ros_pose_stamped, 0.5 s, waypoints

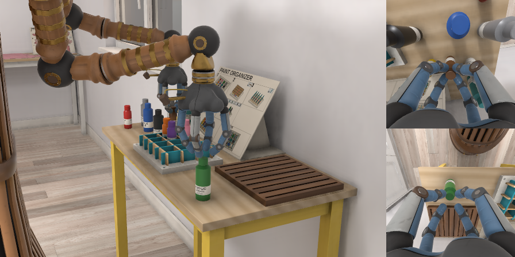R 464 -239 968, 0 0 -100, 65 76 0, 37, tips 0 -29 179, 28 0 179, 0 28 179, -28 0 179. L 610 441 915, 0 0 -100, -64 76 0, 20, tips 0 20 178, 19 0 179, 0 -20 179, -20 0 178. Base. Camera 20 -1302 1351, 35 90 -27, 93 -36 0
right_pose: {position: {x: 0.4636, y: -0.2391, z: 0.9680}, orientation: {x: -0.346, y: -0.938, z: 0.002, w: 0.001}}
right_gripper: {position: 0.0373}
right_thumb: {thumb_x: 0.0000, thumb_y: -0.0287, thumb_z: 0.1790}
right_index: {index_x: 0.0281, index_y: 0.0004, index_z: 0.1792}
right_middle: {middle_x: 0.0002, middle_y: 0.0282, middle_z: 0.1789}
right_ring: {ring_x: -0.0284, ring_y: -0.0004, ring_z: 0.1787}
left_pose: {position: {x: 0.6096, y: 0.4408, z: 0.9150}, orientation: {x: 0.343, y: -0.939, z: -0.001, w: 0.001}}
left_gripper: {position: 0.0201}
left_thumb: {thumb_x: 0.0000, thumb_y: 0.0197, thumb_z: 0.1783}
left_index: {index_x: 0.0194, index_y: -0.0003, index_z: 0.1785}
left_middle: {middle_x: -0.0003, middle_y: -0.0200, middle_z: 0.1785}
left_ring: {ring_x: -0.0203, ring_y: 0.0003, ring_z: 0.1785}
base: {forward: 0.0000, left: 0.0000, turn_left: 0.000}

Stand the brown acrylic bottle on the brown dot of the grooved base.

right_pose: {position: {x: 0.4634, y: -0.2394, z: 0.9680}, orientation: {x: -0.346, y: -0.938, z: 0.002, w: 0.001}}
right_gripper: {position: 0.0377}
right_index: {index_x: 0.0280, index_y: 0.0004, index_z: 0.1792}
right_middle: {middle_x: 0.0002, middle_y: 0.0292, middle_z: 0.1790}
right_ring: {ring_x: -0.0286, ring_y: -0.0004, ring_z: 0.1787}
left_pose: {position: {x: 0.5786, y: 0.4068, z: 0.9919}, orientation: {x: 0.355, y: -0.935, z: 0.001, w: -0.002}}
left_gripper: {position: 0.0054}
left_thumb: {thumb_x: 0.0000, thumb_y: 0.0068, thumb_z: 0.1711}
left_index: {index_x: 0.0014, index_y: -0.0003, index_z: 0.1685}
left_middle: {middle_x: -0.0001, middle_y: -0.0010, middle_z: 0.1679}
left_ring: {ring_x: -0.0013, ring_y: 0.0000, ring_z: 0.1674}
base: {forward: 0.0001, left: 0.0000, turn_left: 0.000}
